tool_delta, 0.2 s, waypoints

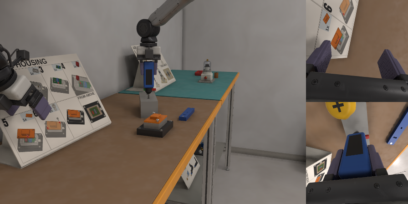R -20 163 1200, -1 100 0, 100 1 8, 42. L -318 191 713, 23 79 57, 92 0 -38, 94. Base. Camera 347, 0 24 97, 100 1 0

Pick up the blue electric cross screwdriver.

R500500500500500500489 L500500500 B500500500
